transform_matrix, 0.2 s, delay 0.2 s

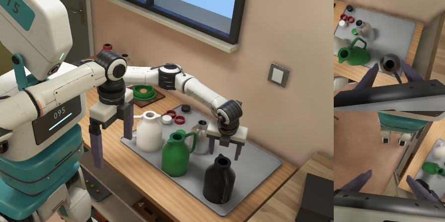R 371 -34 435, 0 0 -100, 0 100 0, 128. L 581 350 221, -5 33 -94, 99 17 0, 80. Base. Camera 826 -650 1107, -36 73 -58, 88 47 5
right matrix: -1.000 0.000 0.000 0.371 0.000 1.000 0.001 -0.034 0.000 0.001 -1.000 0.435; gripper: 0.128
left matrix: -0.163 0.985 -0.055 0.581 0.927 0.172 0.333 0.350 0.338 0.004 -0.941 0.221; gripper: 0.080
base: 0.000 0.000 0.000

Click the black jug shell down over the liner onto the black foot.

left matrix: -0.163 0.985 -0.055 0.581 0.927 0.172 0.333 0.352 0.337 0.003 -0.941 0.194
